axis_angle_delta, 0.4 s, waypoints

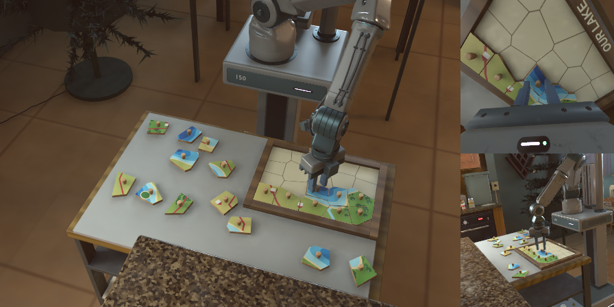R 482 248 835, 0 -1 -100, -78 63 -1, 30. Base. Camera 1380 305 1864, -66 -22 -72, -32 95 0

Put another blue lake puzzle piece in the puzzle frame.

position: 2.4 -7.0 2.3; rotation: -0.01 -0.01 1.00 5.2
base: 0.0 0.0 0.0
